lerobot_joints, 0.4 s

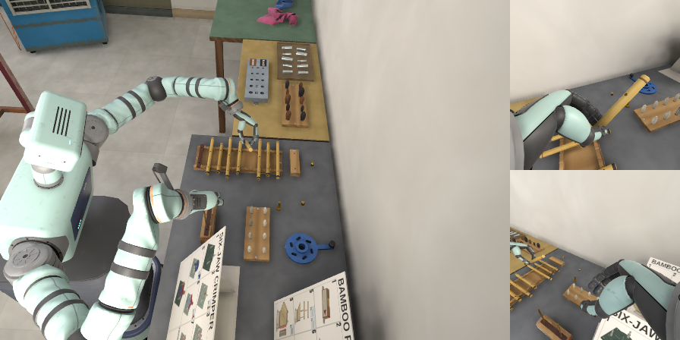R joints 112 72 -51 108 122 -89 107, 517 -83 345, -7 57 -82, 100 2 -7, 22, tips 13 22 105, 18 56 105, 4 56 105. L joints 72 75 -35 88 117 -75 63, 633 265 178, -8 -59 -80, -99 -1 11, 8, tips 13 -29 104, 18 -50 105, 4 -50 105. Torso joints 139. Base. Camera 594 -561 1063, 6 62 -78, 100 -3 5
{"right_j1.pos": 111.6, "right_j2.pos": 71.5, "right_j3.pos": -50.8, "right_j4.pos": 108.0, "right_j5.pos": 122.0, "right_j6.pos": -88.7, "right_j7.pos": 107.3, "right_grip.pos": 27, "right_thumb_x.pos": 12.7, "right_thumb_y.pos": 22.1, "right_thumb_z.pos": 104.7, "right_index_x.pos": 17.7, "right_index_y.pos": 56.4, "right_index_z.pos": 105.3, "right_middle_x.pos": 3.5, "right_middle_y.pos": 56.3, "right_middle_z.pos": 105.4, "left_j1.pos": 72.0, "left_j2.pos": 74.7, "left_j3.pos": -34.7, "left_j4.pos": 87.9, "left_j5.pos": 117.5, "left_j6.pos": -75.1, "left_j7.pos": 63.3, "left_grip.pos": 10, "left_thumb_x.pos": 13.3, "left_thumb_y.pos": -29.3, "left_thumb_z.pos": 103.8, "left_index_x.pos": 17.8, "left_index_y.pos": -50.0, "left_index_z.pos": 104.5, "left_middle_x.pos": 3.8, "left_middle_y.pos": -50.2, "left_middle_z.pos": 104.9, "t1.pos": 138.6, "forward.pos": 0.0, "left.pos": 0.0, "turn_left.pos": 0.0}

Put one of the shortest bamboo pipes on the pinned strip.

{"right_j1.pos": 102.7, "right_j2.pos": 62.2, "right_j3.pos": -51.4, "right_j4.pos": 108.0, "right_j5.pos": 98.6, "right_j6.pos": -67.2, "right_j7.pos": 126.9, "right_grip.pos": 26, "right_thumb_x.pos": 12.8, "right_thumb_y.pos": 22.2, "right_thumb_z.pos": 104.7, "right_index_x.pos": 17.6, "right_index_y.pos": 56.3, "right_index_z.pos": 105.7, "right_middle_x.pos": 3.5, "right_middle_y.pos": 56.3, "right_middle_z.pos": 105.4, "left_j1.pos": 66.2, "left_j2.pos": 72.6, "left_j3.pos": -29.1, "left_j4.pos": 91.8, "left_j5.pos": 126.4, "left_j6.pos": -62.1, "left_j7.pos": 72.2, "left_grip.pos": 0, "left_thumb_x.pos": 14.5, "left_thumb_y.pos": -46.4, "left_thumb_z.pos": 97.1, "left_index_x.pos": 17.3, "left_index_y.pos": -39.1, "left_index_z.pos": 100.0, "left_middle_x.pos": 3.9, "left_middle_y.pos": -44.9, "left_middle_z.pos": 101.8, "t1.pos": 138.6, "forward.pos": -0.3, "left.pos": 0.0, "turn_left.pos": 0.0}
